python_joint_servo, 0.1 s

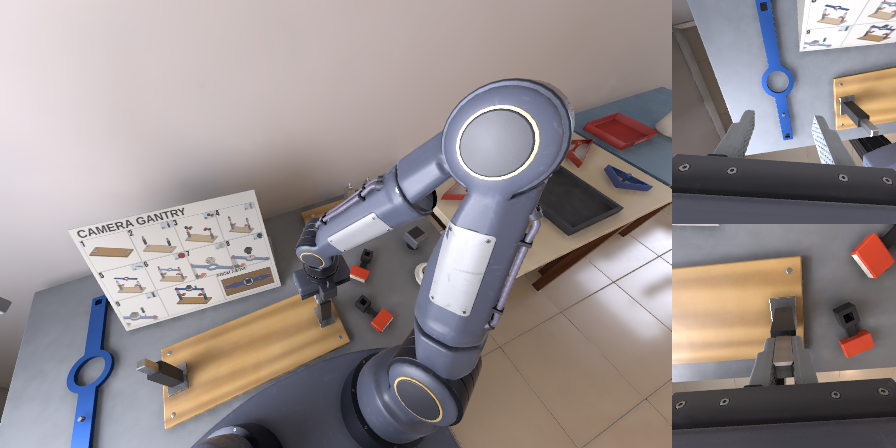R joints -23 22 1 132 -31 38 50, 303 -114 144, 0 0 -100, 0 -100 0, 16. L joints 13 16 -10 77 -16 80 -36, 439 441 322, 0 0 -100, -27 -96 0, 62. Torso joints 501. Base. Camera 42 -30 759, 57 -25 -78, -41 -91 0
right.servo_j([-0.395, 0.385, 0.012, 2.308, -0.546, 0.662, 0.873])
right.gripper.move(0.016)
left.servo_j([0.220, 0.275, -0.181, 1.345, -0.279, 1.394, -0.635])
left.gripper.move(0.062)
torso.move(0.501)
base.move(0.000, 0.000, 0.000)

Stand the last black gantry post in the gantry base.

right.servo_j([-0.395, 0.387, 0.012, 2.308, -0.545, 0.662, 0.873])
right.gripper.move(0.029)
